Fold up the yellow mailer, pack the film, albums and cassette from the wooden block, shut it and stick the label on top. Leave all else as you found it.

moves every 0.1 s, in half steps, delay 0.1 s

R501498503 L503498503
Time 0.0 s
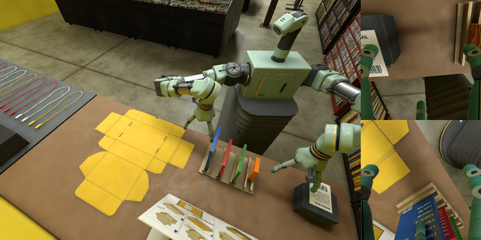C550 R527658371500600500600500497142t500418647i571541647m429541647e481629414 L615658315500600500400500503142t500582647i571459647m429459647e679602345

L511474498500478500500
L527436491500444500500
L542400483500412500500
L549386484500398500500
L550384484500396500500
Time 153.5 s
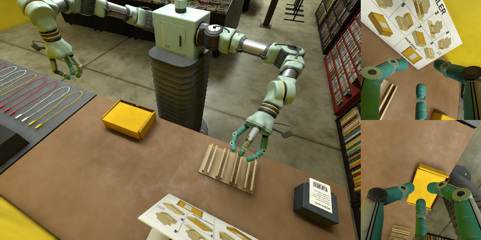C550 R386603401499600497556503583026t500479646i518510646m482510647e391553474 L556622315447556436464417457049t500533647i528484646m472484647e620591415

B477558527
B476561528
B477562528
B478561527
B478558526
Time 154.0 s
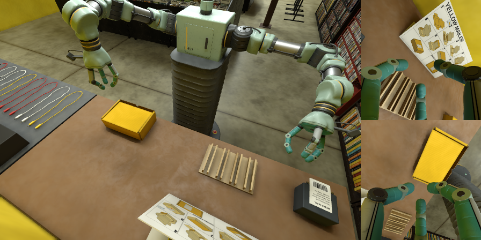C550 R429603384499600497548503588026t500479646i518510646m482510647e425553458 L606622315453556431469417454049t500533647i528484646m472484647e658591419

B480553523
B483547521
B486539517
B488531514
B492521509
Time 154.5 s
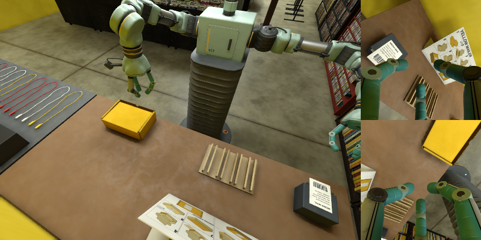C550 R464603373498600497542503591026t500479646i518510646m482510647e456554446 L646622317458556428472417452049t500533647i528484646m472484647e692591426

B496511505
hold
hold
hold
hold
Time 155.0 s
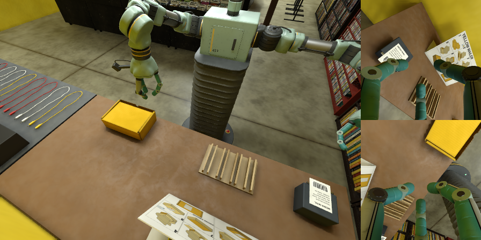C550 R468604372499600497541503591026t500479646i518510646m482510647e463554444 L651622318459556428472417452049t500533647i528484646m472484647e699591428

hold
hold
hold
hold
hold
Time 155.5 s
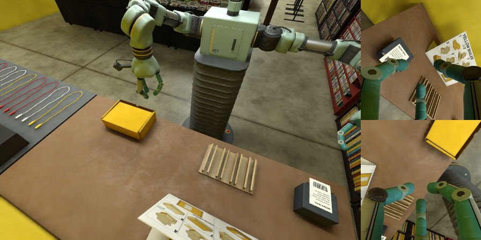C550 R470603372499600497540503591026t500479646i518510646m482510647e463554443 L652622318459556428473417451049t500533647i528484646m472484647e699591428

R499500504 L497498503
R501504504e506510494 L501504504e498508495
R502516505e506522494 L503516503e498520495
R501530504e506536494 L501528503e498536495
R499544504e506550494 L499542504e496548492
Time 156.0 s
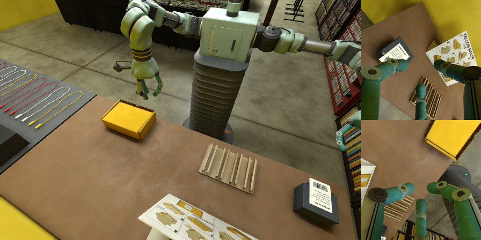C550 R469605372499600497540503591026t500479646i518510646m482510647e463555444 L652624318459556427473417451049t500533647i528484646m472484647e699592428

R499554504e505558493 L497552503e496554492
R499564504e500564494 L497562503e498556495
R499560504e502560494 L499558504e498556495
R499552504e505556493 L499552504e498554495
R501546504e506554494 L499544504e498554495
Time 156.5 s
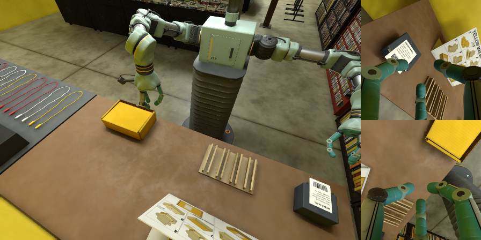C550 R469618372499600497540503591026t500479646i518510646m482510647e462566443 L652637318459556428473417451049t500533647i528484646m472484647e699603428

R501546504e506554494 L499546504e496554492
R499550504e505556493 L499548502e496554492
R499548504e505554493 L499546502e496552492
R499548504e505552493 L499546502e496550492
R499546504e506550496 L499542504e498550495
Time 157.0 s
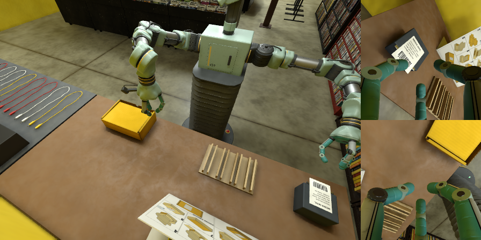C550 R469629372499600497540503591026t500479646i518510646m482510647e463578443 L652648318459556428473417451049t500533647i528484646m472484647e699615428

R499546504e506552494 L499544504e498550495
R499546504e506552494 L499544504e498550495
R501546504e505552493 L499546504e498550495
R499546504e506552494 L499544502e498550495
R499546504e504552495 L499544502e498552495
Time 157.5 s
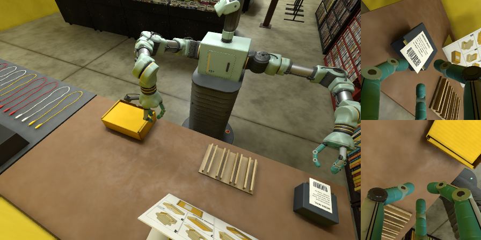C550 R469640372499600497540503591026t500479646i518510646m482510647e463588443 L652659318459556428473417451049t500533647i528484646m472484647e699625428

R499548504e505554493 L499546502e498552495
R501546504e505552493 L497546503e498552495
R501544504e506550494 L499542504e498550495
R499536504e510546495 L499534504e498550495
R499524504e511536493 L499522502e498538495
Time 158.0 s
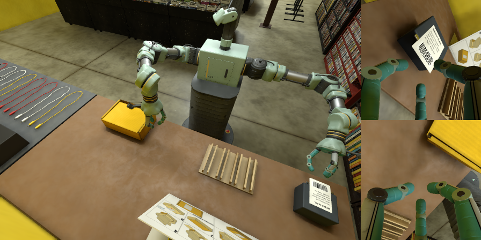C550 R469651372499600497540503591026t500479646i518510646m482510647e463599443 L652669318459556428473417451049t500533647i528484646m472484647e699636428

hold
hold
L499496504
hold
hold
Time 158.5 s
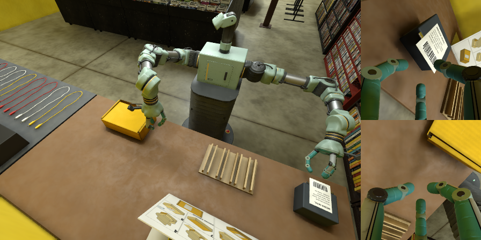C550 R469653372499600497540503591026t500479646i518510646m482510647e463603443 L652671318459556428473417451049t500533647i528484646m472484647e699641428

hold
L493502485500496500500
L486504469500494500500
L481506459500494500500
L481504463
L484500469
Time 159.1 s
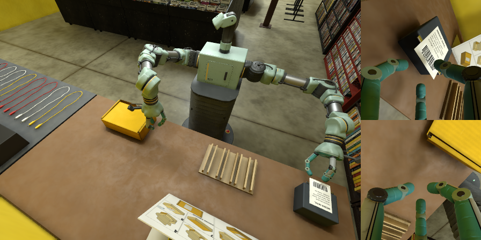C550 R469653372499600497540503591026t500479646i518510646m482510647e463603443 L650673314461556427474417451049t500533647i528484646m472484647e697642424

L485496476500498500500
L490496486
hold
L497498501
hold
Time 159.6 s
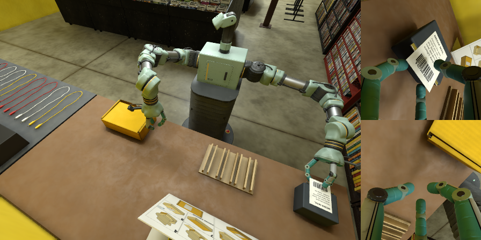C550 R469653372499600497540503591026t500479646i518510646m482510647e463603444 L648673308462556426475417450049t500533647i528484646m472484647e694643419

hold
Lt500492500i493504500m507504500
Lt500488500i490506500m510506500
Lt500488500i490506500m510506500
Lt500488500i489506500m511506500
Lt500498499i497501499m503502499
Lt500495498i494503497m506504497
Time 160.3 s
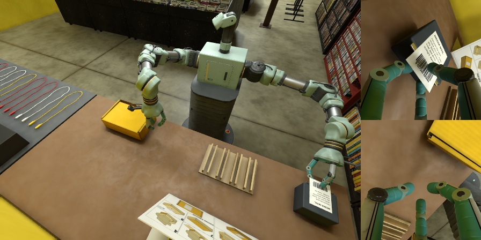C550 R469653372499600497540503591026t500479646i518510646m482510647e463603444 L648673308462556426475417450025t500520647i518490647m482489647e694643419

Lt500496500i496502500m504502500
Lt500496500i496502499m504502499
Lt500497499i496502499m504502499
Lt500501500i501500500m499500500
Lt500498499i497502499m503502499
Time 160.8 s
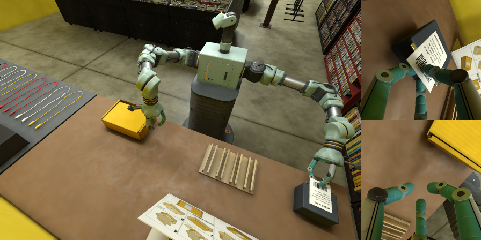C550 R469653372499600497540503591026t500479646i518510646m482510647e463603444 L648673308462556426475417450012t500514646i512493645m488493645e694643419

Lt500500502i501500502m499500502
Lt500499500i499501500m501501500
Lt500501501i501499501m499499501
Lt500498499i497502499m503502499
Lt500498501i499501501m502501501
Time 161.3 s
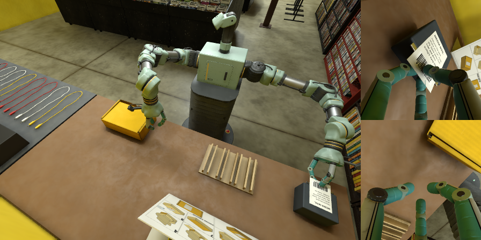C550 R469653372499600497540503591026t500479646i518510646m482510647e463603444 L648673308462556426475417450010t500513646i511494646m489494646e694643419

Lt500496501i497501501m503502501
Lt500501501i498501501m503502501
Li496502500m504503500
Li495503499m501500499
Li495503500
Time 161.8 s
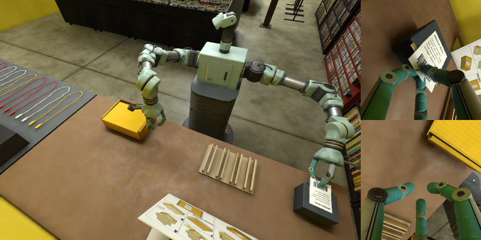C550 R469653372499600497540503591026t500479646i518510646m482510647e463603443 L648673309462556426475417450006t500513647i509495647m492495647e694643419

Lt500497499i499501499m503502499
Lt500494498i495503497m508504497
hold
Lt500495498
hold
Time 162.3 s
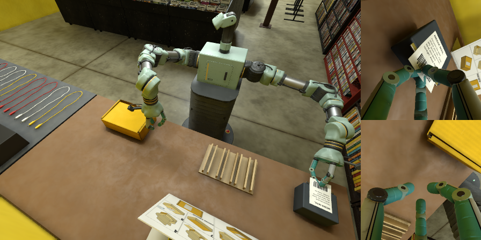C550 R469653372499600497540503591026t500479646i518510646m482510647e463603443 L648673308462556426475417450002t500512647i506496647m494496647e694643419

L501496503
hold
hold
L501496503
hold
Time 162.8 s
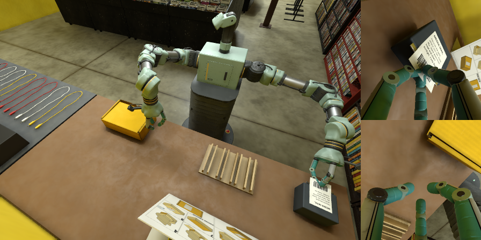C550 R469653372499600497540503591026t500479646i518510646m482510647e463603444 L648673308462556426475417450002t500512647i506496646m494496647e694643419

hold
L505490510
L510482520
L516468531m506503497
L523454542t500495498m506503497
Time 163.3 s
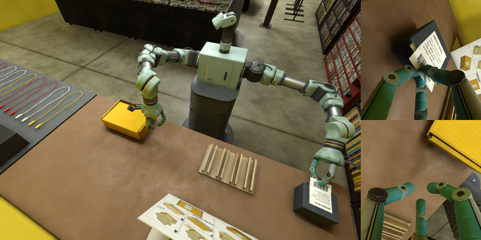C550 R469653372499600497541503591026t500479646i518510646m482510647e463603444 L648672309462556426475417450001t500512647i507497647m494497647e694643419

L518432543
L514414537
L499396532t500496498i494502497
L483390530501500498500
L441406534
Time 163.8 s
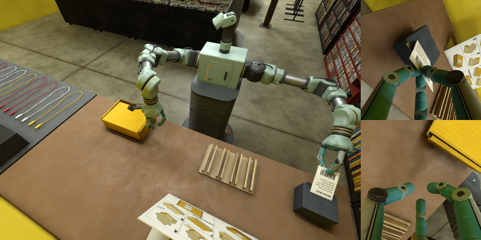C550 R469653372499600497540503591026t500479646i518510646m482510647e463603443 L652658317462556426475417450000t500510646i507497647m494497647e698640425

L401430539503500497500
L365458543
L351474542505498498500e459492438
L346484542e451488429
L347486540504498499500e439482421
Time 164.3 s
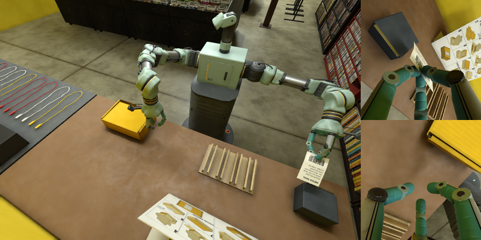C550 R469653372499600497540503591026t500479646i518510646m482510647e463603443 L631644325463558427474419448000t500510646i507497647m494497647e693639418

L348486543503498499500
R498498506 L348488543505498498500
R485498512 L348486543
R467498520500498500500 L346486542505498498500
R454498526 L348488545
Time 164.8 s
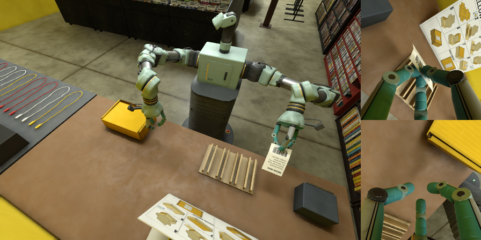C550 R469653372499600497540503591026t500479646i518510646m482510647e463603444 L598642333465561429474421445000t500510646i507497647m494497647e678634400

R454498526 L347488547503498499500
R469498521 L350492550
L351492552
R498498506 L354496558500498500500e362446458
L355496560e362426475
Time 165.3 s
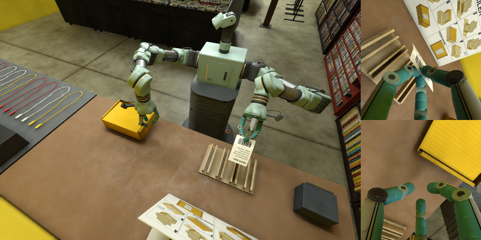C550 R461653376499600497540503592026t500479646i518510646m482510647e458603448 L564640343467562429474422443000t500510646i507497647m494497647e650626384

L357498565497498501500e360414492
L358500570e360416505
L361504573495498502500e353422517
L363506574495498502500e349430528
L364508576493498502500e348432543
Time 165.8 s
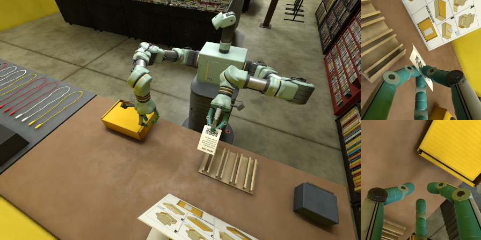C550 R461653376499600497540503592026t500479646i518510646m482510647e458603448 L533640357468561428475421444000t500510646i507497647m494497647e619608382

L366506577495500502500e347448551
L365506579492500504500e350456562
L373506573494500504500e361478560
L413504551
L461502526
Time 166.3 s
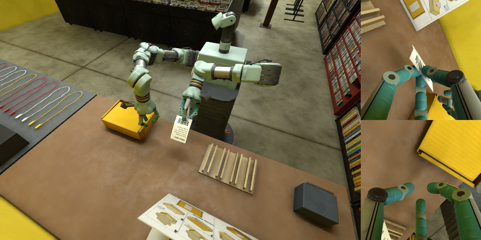C550 R461653376499600497540503592026t500479646i518510646m482510647e458603448 L502642373468557424477418448000t500510646i507497647m494497647e586595394

L495498507499500502500
hold
hold
hold
hold
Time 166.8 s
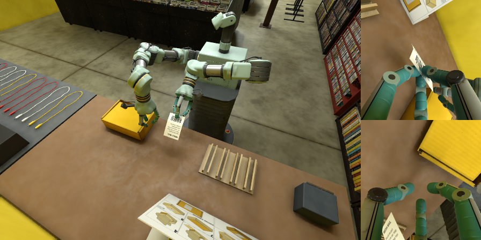C550 R461653376499600497540503592026t500479646i518510646m482510647e458603448 L497643376467556424478417449000t500510646i507497647m494497647e580595397

B500498500
B500490500
B499480500
B498468500
B498458500
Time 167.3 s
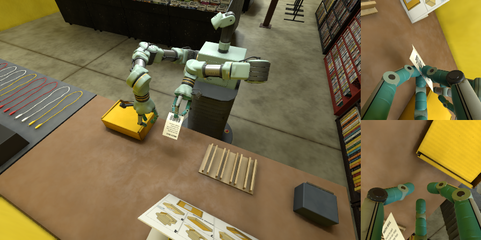C550 R459653377498600498540503592026t500479646i518510646m482510647e455603449 L495643377467556424478417448000t500510646i507497647m494497647e577595398

B498449500
B498442500
B497437499
B497434499
B497433499
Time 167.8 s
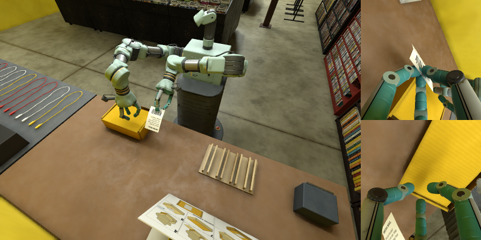C550 R434653388499600497540503592026t500479646i518510646m482510647e431603460 L470643389467556424478417449000t500510646i507497647m494497647e553595409

B497433500
B497436500
B497440500
B498447499
B498455499
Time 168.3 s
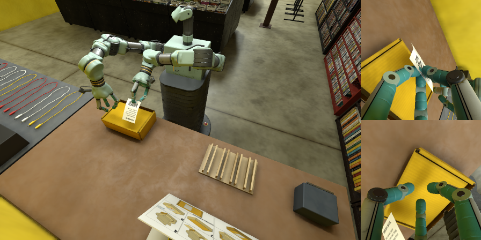C550 R403653403499600497540503592026t500479646i518510646m482510647e401603474 L439643403467556424477417449000t500510646i507497647m494497647e523595423

B498465500
B499476500
B499488500
hold
hold
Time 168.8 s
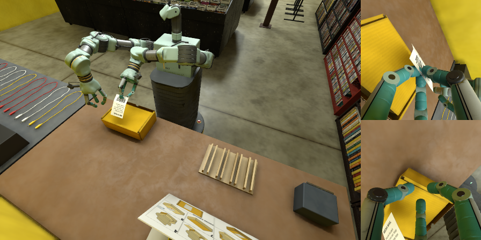C550 R388653410499600497540503592026t500479646i518510646m482510647e387603481 L424643410467556424477417449000t500510646i507497647m494497647e509595429

L504496501
hold
hold
hold
hold
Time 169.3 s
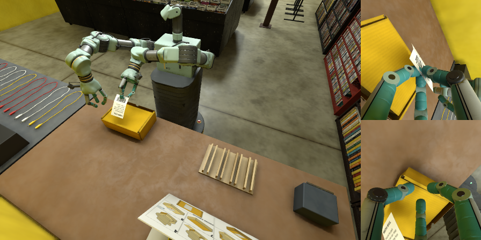C550 R389653410499600497540503592026t500479646i518510646m482510647e387603481 L425643410467556424478417449000t500510646i507497647m494497647e509595430

hold
L501524504e489506502
L495550507e478514503
R501498503 L496566511e474520501
R506500500 L500558511e479518499
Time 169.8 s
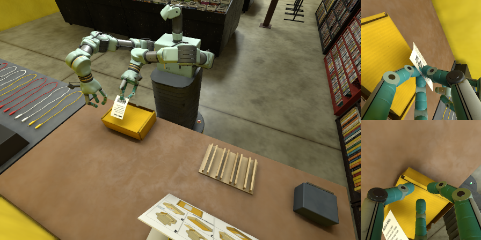C550 R389653410499600497540503592026t500479646i518510646m482510647e387603481 L425647410467556424478417449000t500510646i507497647m494497647e507595430

R532506488 L506550513e484510503
R565512474 L510546519e483510505
R587520466 L511544521e484512503
R592522463 L513542522e482510504
R593522461 L510542519e480504508
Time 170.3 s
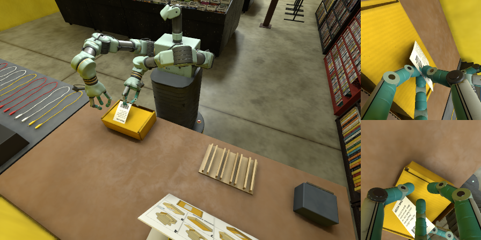C550 R397655406499600497540503592026t500479646i518510646m482510647e391604477 L425659413467556424478417449000t500510646i507497647m494497647e503597431

R590522463 L508538518e480506508
R582528468 L506526513
R571532475
R547536487
R526538499
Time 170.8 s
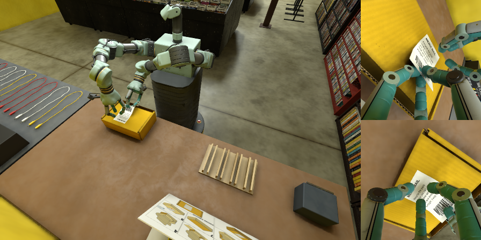C550 R415662398499600498540503592026t500479646i518510646m482510647e401608468 L426666416467556424478417449000t500510646i507497647m494497647e500598433

R509536505
R502530505
R503518503
hold
hold
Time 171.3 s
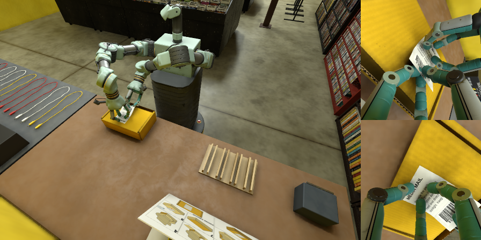C550 R418668398499600497540503592026t500479646i518510646m482510646e400611467 L426666416467556424478417449000t500510646i507497647m494497647e500598433

hold
Ri500501501
Rt500500501
Rm499501501 L504498499
Ri500502501
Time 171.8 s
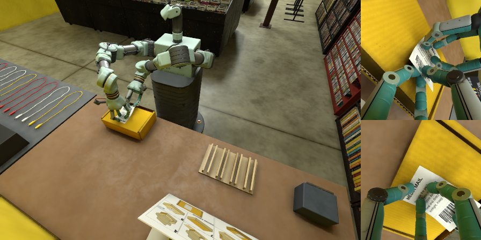C550 R418668398499600497540503592025t500479646i518510646m482510646e400612467 L426666416467556424478417449000t500510646i507497647m494497647e500598433

hold
L503498499
hold
Rm499501501
hold
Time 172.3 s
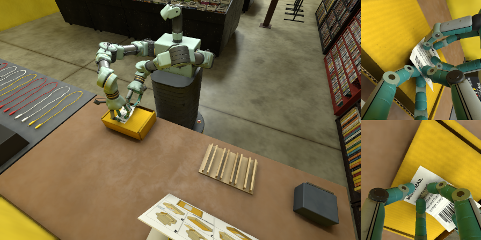C550 R418668397499600497540503592025t500480647i518510646m482510646e400612467 L427667416467556424478417449000t500510646i507497647m494497647e500598433

Rt500499500 Lt500497499i496501498m504502498
Ri501502501 L503498499t500501500i501499499m498499499
L501498498t500503500i505497500m494497500
Rt500499500 Li505497500m494497500
Lt500503500i505497501
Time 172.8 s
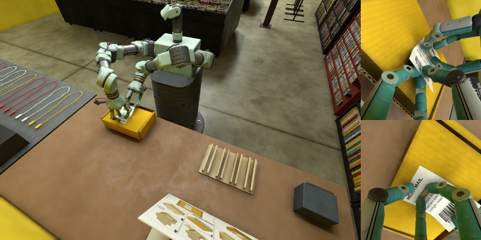C550 R418668397499600497540503592025t500479646i518510646m482510647e400612467 L426667416467556424478417449004t500512646i507496645m491495646e500598433

Li506497501
Li506497502
Ri502502501 Li506498502
Rm498502501 L504496499i507498503
Rt500499501
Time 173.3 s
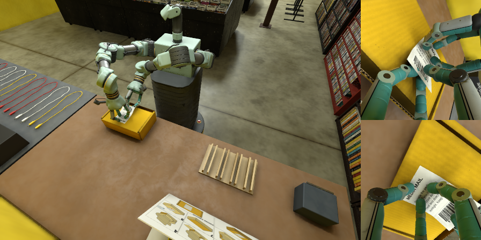C550 R418668398499600497540503592026t500479646i518510646m482510647e400612467 L426667416467556424478417449010t500514646i509493645m488493647e500599433

Li507499503
L502498494i504499502
L498498493i499501500
Ri502502501 L496498492i497501499
Rm498502501
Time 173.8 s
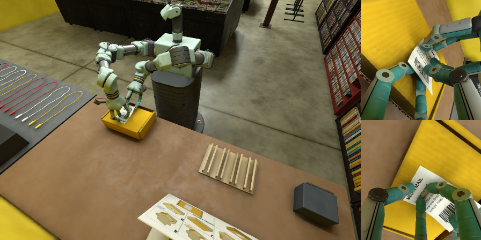C550 R418668397499600497540503592026t500479647i518510646m482510646e400612467 L426666415467556424478417449014t500514646i515492648m488493647e500599432

Li498501499
Lt500499500
hold
L503498503
L508498513
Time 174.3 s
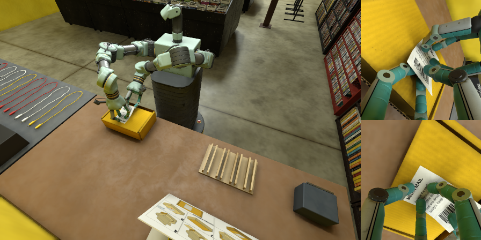C550 R418668397499600497540503592026t500479647i518511646m482510646e400612467 L426666414467556424478417449012t500513646i512493647m488493647e500599432

L514498526t500504501i503498500m497498500
L521494542
L528488553t500504500
Rt500498500 L542472556
Ri503502501m497502501 L553458553
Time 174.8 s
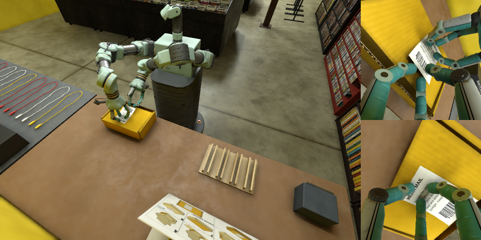C550 R418668397499600497540503592026t500479647i518511646m482511646e400612467 L429666422467556424478417449018t500517647i515492647m485492647e500597434

L545462535
L525478518
Ri503502502
Rt500499501
hold
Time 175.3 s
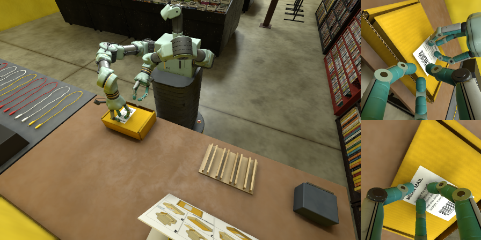C550 R419668397499600497540503592026t500479646i518510646m482510646e400612467 L436660427467556424478417449019t500518646i515491647m485491647e503590437

R501504503t500494501i507505502m493505502 L510494497t500504501i503498500m496498500
R501492503i508505502m493505502 L547478481t500512501i511493500m489494500
R504480506t500493501i508506502m492505502 L592458459t500520500i518490500m482490500
R512480519t500498500i507505501 L622444440m485491500
R520488533t500501499i501501499m500500499 L632440431e671472464
R516508533i497498499m503498499 L628442423e677486470
